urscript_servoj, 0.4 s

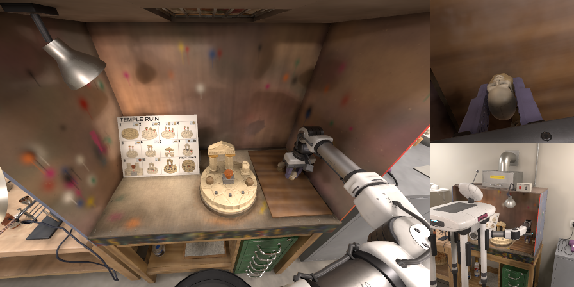R joints 81 95 -90 82 -86 90 1, 694 -376 919, 0 -1 -100, -1 100 -1, 30. Torso joints 628. Base. Head -2 36. Camera 258 -4 1434, 80 -3 -59, -4 -100 0
servoj([1.4120, 1.6519, -1.5754, 1.4368, -1.4963, 1.5725, 0.0118])
rq_move(187)
set_torso([0.628])
set_base([0.000, 0.000, 0.0000])
set_head([-0.0389, 0.6365])

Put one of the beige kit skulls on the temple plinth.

servoj([1.4525, 1.7550, -1.4904, 1.6322, -1.3822, 1.6408, 0.1717])
rq_move(255)
set_torso([0.626])
